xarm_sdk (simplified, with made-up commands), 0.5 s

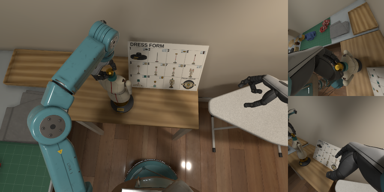R 457 -262 482, -10 56 -82, 99 17 0, 37, tips 15 11 124, 15 82 125, 6 43 74. L 545 231 417, 18 -34 -93, 49 -78 38, 28, tips 15 -25 124, 24 -69 125, 7 -68 125. Base. Camera 217 65 1095, 33 3 -95, 7 -100 -1
right.set_servo_cartesian([457.0, -261.6, 482.4, -179.8, -34.9, 99.7])
right.set_gripper_position(327)
right.move_thumb(14.7, 10.7, 124.5)
right.move_index(14.8, 81.9, 125.2)
right.move_middle(5.7, 43.3, 74.3)
left.set_servo_cartesian([545.2, 231.4, 416.8, 157.8, 1.6, 31.6])
left.set_gripper_position(249)
left.move_thumb(15.2, -25.1, 124.1)
left.move_index(23.8, -68.6, 125.2)
left.move_middle(6.6, -67.8, 125.2)
base.move(0.0, 0.0, 0.0)

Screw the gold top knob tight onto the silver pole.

right.set_gripper_position(324)
right.move_thumb(14.7, 10.8, 124.5)
right.move_index(14.8, 81.5, 125.2)
right.move_middle(5.7, 43.3, 74.4)
left.set_servo_cartesian([545.0, 231.0, 416.8, 157.8, 1.6, 31.7])
left.set_gripper_position(88)
left.move_thumb(16.0, -37.2, 121.2)
left.move_index(22.9, -61.7, 123.9)
left.move_middle(6.2, -60.5, 123.4)
